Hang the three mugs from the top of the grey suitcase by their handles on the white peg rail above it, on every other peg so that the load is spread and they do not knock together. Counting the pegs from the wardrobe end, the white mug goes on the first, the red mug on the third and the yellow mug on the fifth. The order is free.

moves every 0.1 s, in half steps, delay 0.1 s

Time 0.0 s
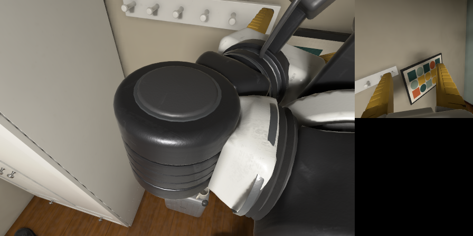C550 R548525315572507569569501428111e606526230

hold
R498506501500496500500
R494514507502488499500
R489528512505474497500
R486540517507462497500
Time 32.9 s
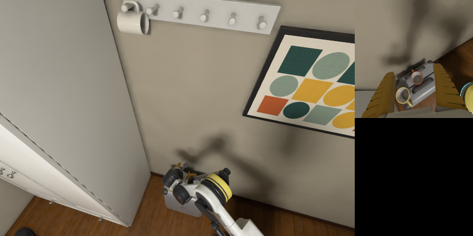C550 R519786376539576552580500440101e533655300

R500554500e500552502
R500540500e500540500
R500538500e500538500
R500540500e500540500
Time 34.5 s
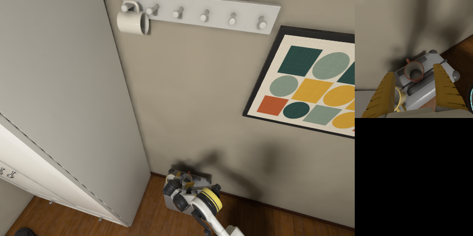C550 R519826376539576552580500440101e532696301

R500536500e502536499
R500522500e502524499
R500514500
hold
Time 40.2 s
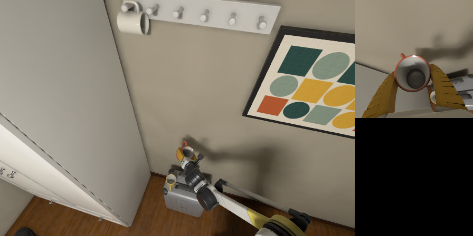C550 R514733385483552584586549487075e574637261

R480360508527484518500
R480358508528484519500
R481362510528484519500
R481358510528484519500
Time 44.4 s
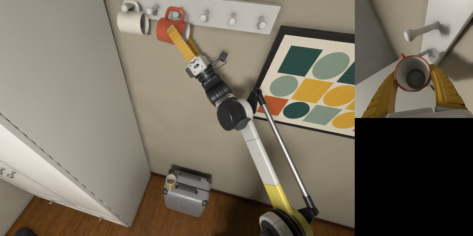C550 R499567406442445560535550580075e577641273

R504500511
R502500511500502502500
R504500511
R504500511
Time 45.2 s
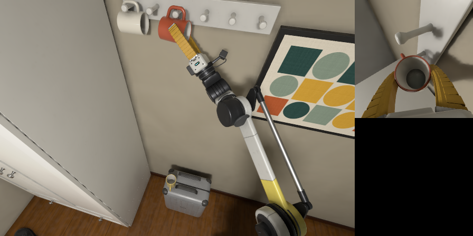C550 R501568411443444560535550579075e576643277

R503500513
R504500511
R504500509
R504500509
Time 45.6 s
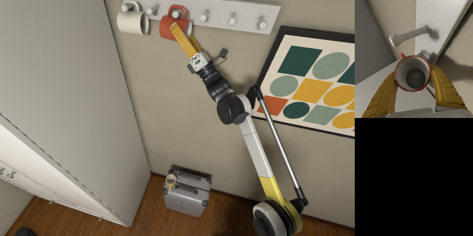C550 R501568414443444560535550579075e575644280

R504502511
R504504511
R504502511
R504502509
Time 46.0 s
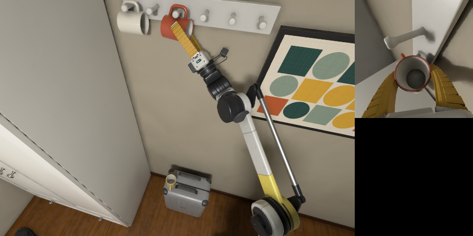C550 R502568416443444560535550579075e575646282

R504502509
R507504506
R506504499
R505502497
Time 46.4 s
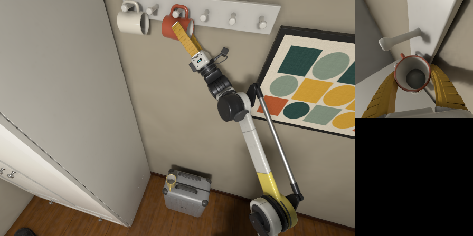C550 R503569418443444560535550579075e575647284

hold
hold
hold
hold
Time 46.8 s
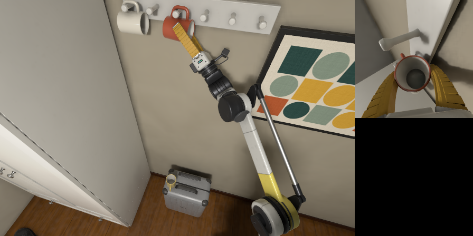C550 R504570417443444560535550579075e576646283

hold
R500500500500500500514
hold
hold
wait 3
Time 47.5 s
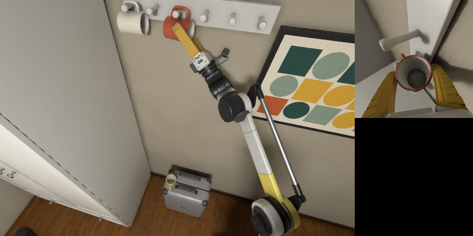C550 R504570417443444560535550579092e576646283

hold
hold
R511510488
R522522474
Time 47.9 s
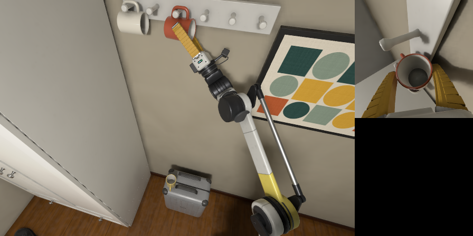C550 R504570417443444560535550579092e576646283

R532530460
R533534456500498498508
R528538451
R519540443501498496500
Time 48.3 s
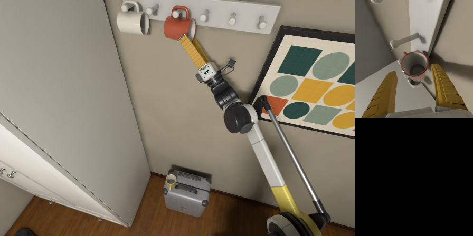C550 R511578408443444560534550580093e583637266

R501548426506496491500
R482562410509492488500
R474572400512490484500
R470580401513488480500
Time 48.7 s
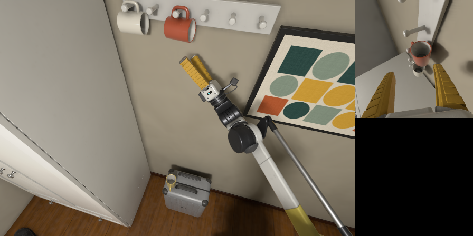C550 R509590390437445554534543584100e588632250

R470596415518490475500
R474610436521490470500
R480626464525490465500
R484630488523492462500
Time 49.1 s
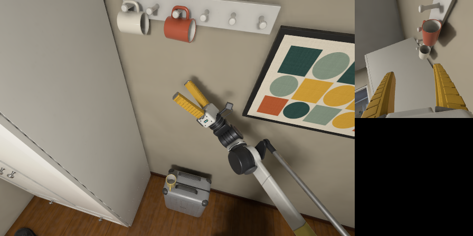C550 R504612376424451542535523591100e590632244

R487638503524492458500
R486638507522490458500
R489636510520490457500
R489634512518488457500
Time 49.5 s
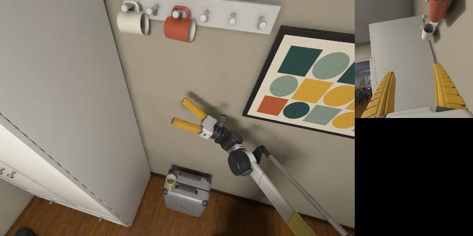C550 R502637376412465532534501594100e588632251

R489636510517486455500
R491634510513486454500
R492634508511484453500
R490634508510484455500
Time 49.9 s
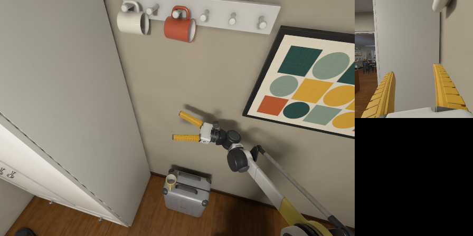C550 R500665378403490521523481596100e587635262

R491636510508482455500
R492638508508480455500
R492636508507478452500
R492634508505476452500
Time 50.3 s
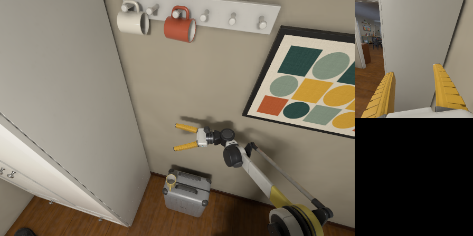C550 R498694380402519508502470596100e584640274

R492634506505476454500
R494636509503476453500
R494634509503476453500
R494636507503476451500
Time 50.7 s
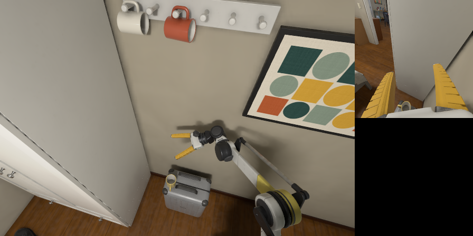C550 R497722382413549493477471593100e580648287

R494636507503476453500
R495634505502476457500
R497630505501478461500
R497624503502482464500
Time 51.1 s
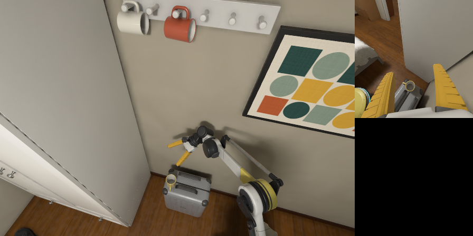C550 R496751383434572480453481586100e572660299

R496622501501484467500
R495618503502486472500
R498614501501488478500
R499614498503490480500
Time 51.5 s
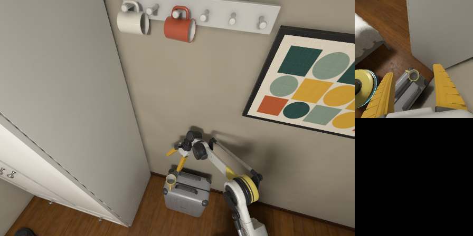C550 R495776384453585474441491580100e564674308

R499614498502492484500
R497608497501494486500
R499594498501494488500
R499576498502494490500
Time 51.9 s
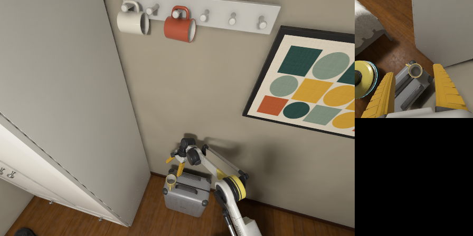C550 R495800383464589472436498577100e558689314

R500552498502496492500
R500532498
R500514500
hold
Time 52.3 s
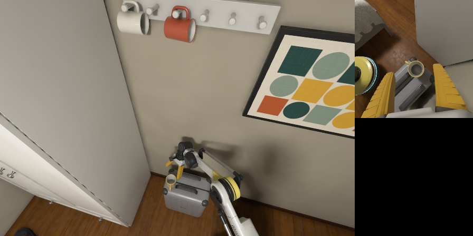C550 R494810382468591472434500575100e555698316

R500500500
hold
R500502500
R500510500e500510502
R500524500e500526500
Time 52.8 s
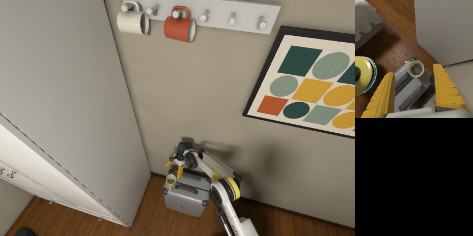C550 R494810383468591472434500575100e555698316

R500542500e500544500
R500552500e500552502
R500556500e500554502
R500556500e500554502
